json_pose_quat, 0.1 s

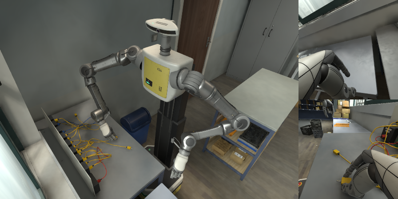R 353 -167 16, -44 24 -86, 48 88 0, 3, tips 16 36 134, 22 63 136, 7 47 77, -11 43 69. L 298 368 117, 8 -15 -99, -87 -50 1, 18, tips 15 -27 135, 16 -75 135, 7 -47 80, -11 -43 71. Base. Camera 859 690 1146, -56 -56 -61, -73 68 4
{"right": {"position": [0.353, -0.167, 0.016], "rotation": [0.253, -0.237, -0.936, -0.064], "gripper": 0.003, "thumb": [0.016, 0.036, 0.134], "index": [0.022, 0.063, 0.136], "middle": [0.007, 0.047, 0.077], "ring": [-0.011, 0.043, 0.069]}, "left": {"position": [0.298, 0.368, 0.117], "rotation": [0.046, 0.863, -0.497, 0.073], "gripper": 0.018, "thumb": [0.015, -0.027, 0.135], "index": [0.016, -0.075, 0.135], "middle": [0.007, -0.047, 0.080], "ring": [-0.011, -0.043, 0.071]}, "base": [0.000, 0.000, 0.000]}

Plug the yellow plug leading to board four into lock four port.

{"right": {"position": [0.353, -0.167, 0.015], "rotation": [0.252, -0.237, -0.936, -0.066], "gripper": 0.000, "thumb": [0.020, 0.069, 0.119], "index": [0.023, 0.032, 0.120], "middle": [0.007, 0.047, 0.075], "ring": [-0.011, 0.043, 0.066]}, "left": {"position": [0.299, 0.368, 0.117], "gripper": 0.017, "index": [0.016, -0.074, 0.135]}}
